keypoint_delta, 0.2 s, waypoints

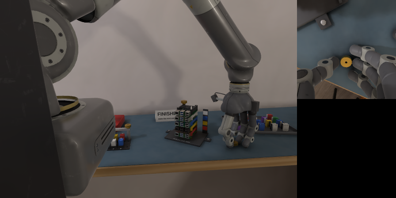R 295 287 539, 0 100 0, 87 0 49, 27, tips 0 -27 176, 30 15 176, 0 23 178, -30 15 176. Base. Camera 310, -1 23 97, 100 4 0

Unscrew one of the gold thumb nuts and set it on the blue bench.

R499486500464500480537500522t500481500i500522502m500524499r500522502 B500500500
